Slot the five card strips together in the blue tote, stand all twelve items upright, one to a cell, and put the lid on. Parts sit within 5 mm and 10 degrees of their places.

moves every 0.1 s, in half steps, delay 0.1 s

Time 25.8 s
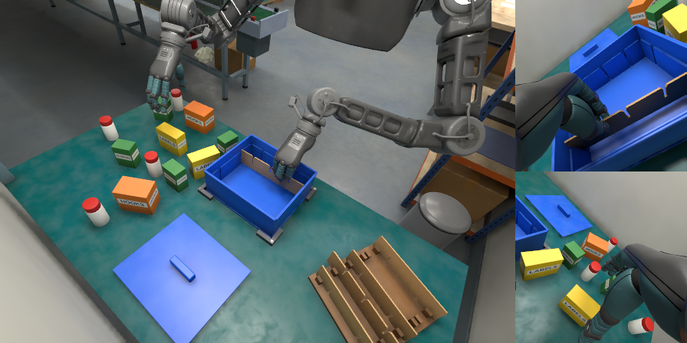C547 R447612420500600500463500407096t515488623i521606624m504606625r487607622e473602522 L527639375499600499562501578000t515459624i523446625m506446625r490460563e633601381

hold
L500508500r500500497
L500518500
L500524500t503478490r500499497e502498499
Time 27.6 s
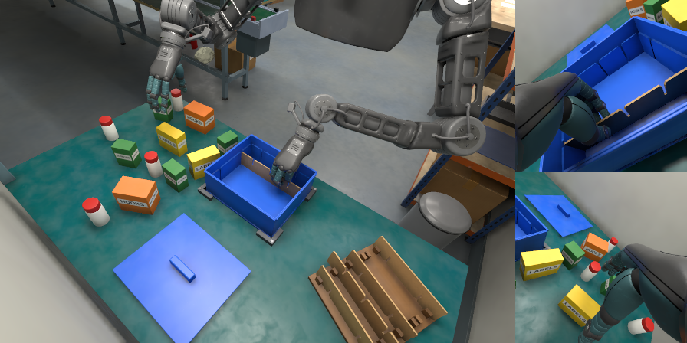C547 R447612420500600500463500407096t515488623i521606624m504606625r487607622e473602522 L527643375499600499562501578014t514468624i524439625m506438625r490460561e634601381

L500498500r500500504
L500494500
L500476500
L501454497500502500500t500501500i500499500m500499500
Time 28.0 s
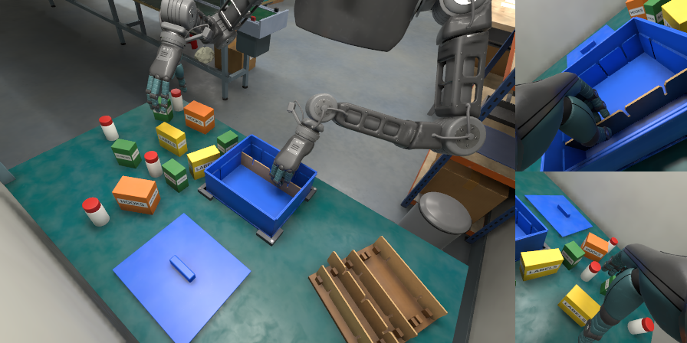C547 R447612420500600500463500407096t515488623i521606624m504606625r487607622e473602522 L527641375499600499562501578014t515468624i524439625m506438625r490460566e634601381

L506432487
L513422471500504500500
L528448440499510498500
L540482414501514497500
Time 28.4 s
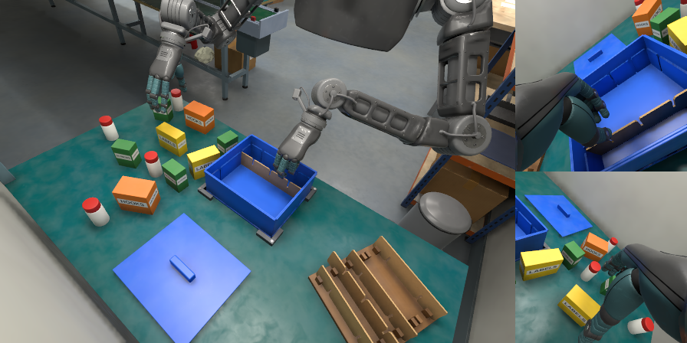C547 R447611420500600500463500407096t515488623i521606624m504606625r487607622e473602522 L529627370499600499564501576016t515468624i524438625m506438625r490460566e637596376

L548498400502516499500e566452473
L547500398500516500500e563450477
L546500397500516500500
L546500399500516500500
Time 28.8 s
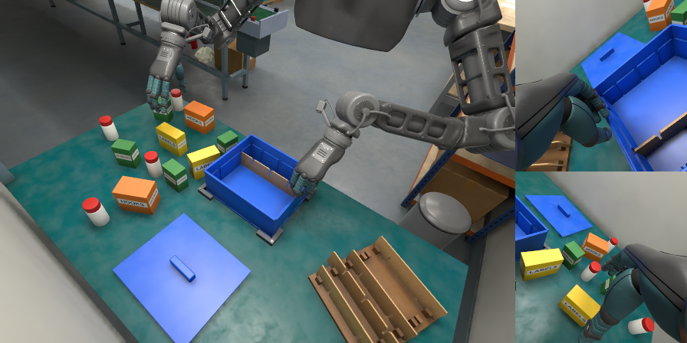C547 R447611420500600500463500407096t515488623i521606624m504606625r487607622e473602522 L541627346500600499574500567016t515468624i524438625m506437625r490460566e650585371

L546500399500516500500
L547500398500516500500
L547500398500516500500
L546500399498516501500
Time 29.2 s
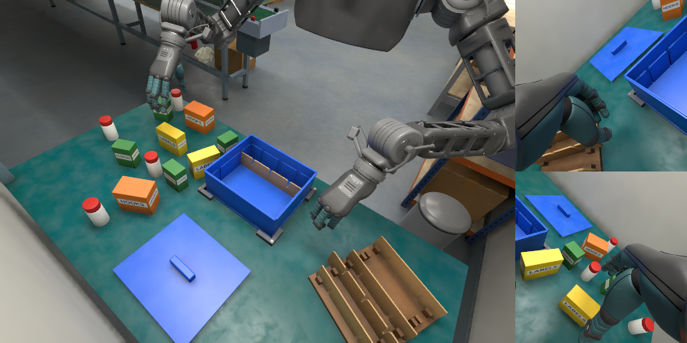C547 R447612420500600500463500407096t515488623i521606624m504606625r487607622e473602522 L550627326500600500581500559016t515468624i524438625m506437625r490460566e656578369

L546500399498516501500
L546502399500516500500
L544504400500516500500
L542510409500514500500
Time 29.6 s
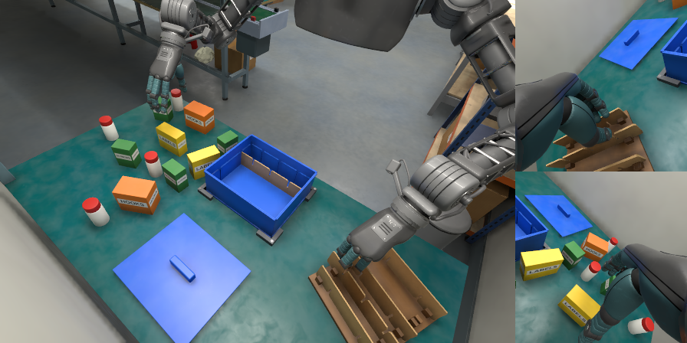C547 R447612420500600500463500407096t515488623i521606624m504606625r487607622e473602522 L561627301500600500588500547016t515468624i524438625m506437625r490460566e655574366

R500500500 L529526439500510500500
L513538471
L504528491
hold
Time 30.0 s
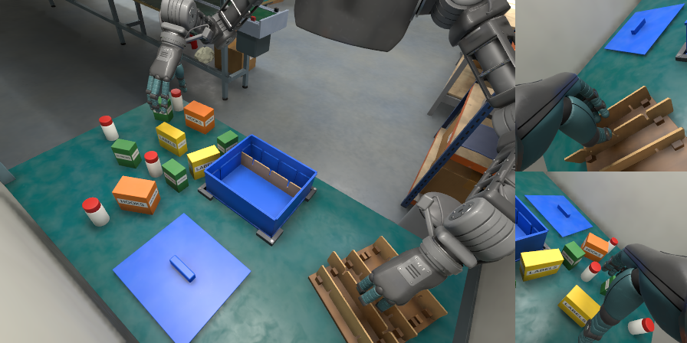C547 R447612420500600500463500407096t515488623i521606624m504606625r487607622e473602522 L565632293499600500590500543016t515468624i524438625m506437625r490460566e651576365

hold
hold
L501516502
L501532502t500495500i500504500m500504500
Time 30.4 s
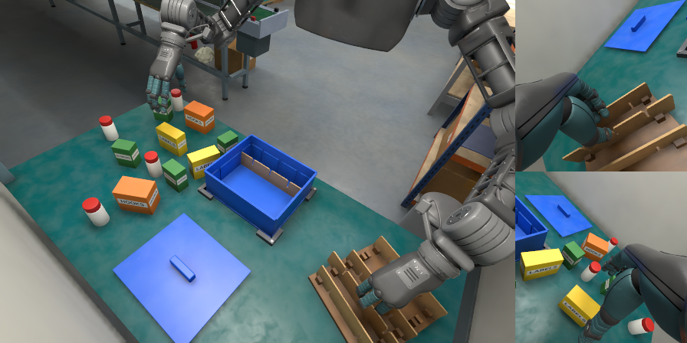C547 R447612420500600500463500407096t515488623i521606624m504606625r487607622e473602522 L565633292499600500590501543016t515468624i524438625m506437625r490460566e650576365

L501538502
L500532500t500495500i500504500m500504500
L500522500t500495500i500504500m500505500
L500512500t500495500i500504500
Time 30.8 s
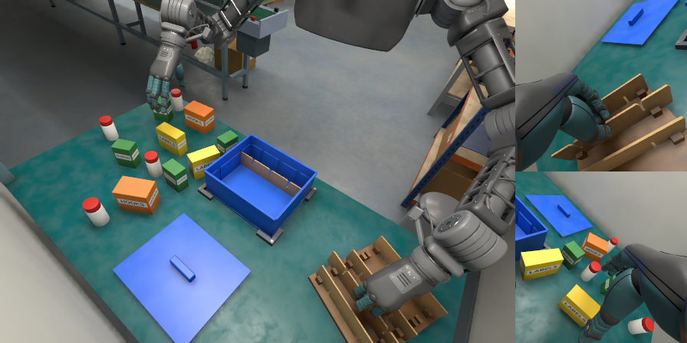C547 R447612420500600500463500407096t515488623i521606624m504606625r487607622e473602522 L566640293500600500590500543007t515463624i524442625m506442625r490460566e649579366

Lt500495500i500504500m500505500
Lt500496500i500505500m500505500
Lt500495498i500501499m500501499
Lt501486495i499505498m499504497r500500498
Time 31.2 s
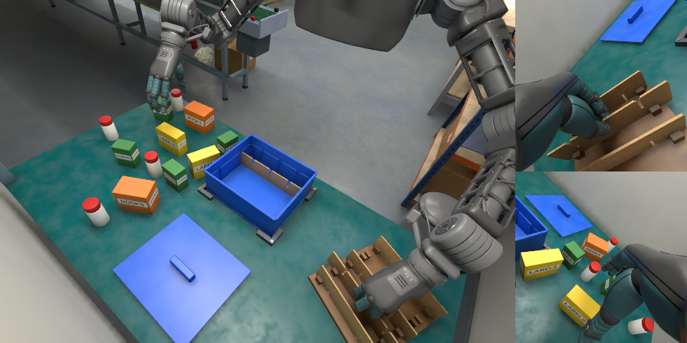C547 R447612420500600500463500407096t515488623i521606624m504606625r487607622e473602522 L565641293500600500590501543000t515461625i524446626m507446626r490460566e649579366

Lt502478490i498508496m499508495r500500497
Lt503477490i497510496m499510495
L500498500i497511495m499511494r500500497
L500482500t503479491r500500497
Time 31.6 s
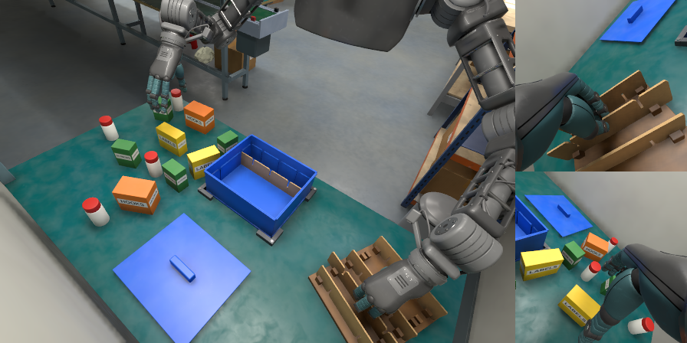C547 R447612420500600500463500407096t515488623i521606624m504606625r487607622e473602522 L566641293500600500590500543000t515458624i524445625m506445625r490460563e649579366

L500460500e512480493
L496432505r500499497
L489416513
L471418531500496500500
